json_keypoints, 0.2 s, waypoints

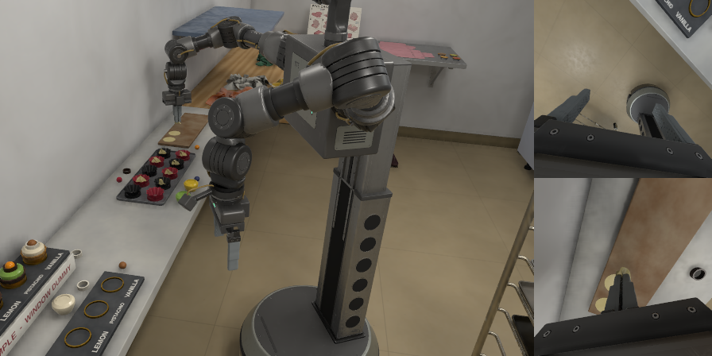R 411 -649 913, 1 0 -100, -99 -17 -1, 2. L 473 441 1046, 0 0 -100, 0 -100 0, 110. Base. Camera 673 1217 1644, -30 -83 -47, -95 31 6
{"right": {"points": [410.8, -648.8, 1032.7, 422.4, -646.9, 912.7, 400.5, -650.7, 912.6]}, "left": {"points": [472.8, 440.5, 1166.3, 472.9, 375.6, 1046.2, 472.9, 505.6, 1046.4]}, "base": [0.0, 0.0, 0.000]}

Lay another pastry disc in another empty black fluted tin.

{"right": {"points": [451.7, -556.0, 1040.3, 463.8, -553.4, 920.3, 439.8, -557.5, 920.2]}, "left": {"points": [473.7, 440.9, 1165.4, 473.7, 375.9, 1045.4, 473.7, 505.9, 1045.4]}}
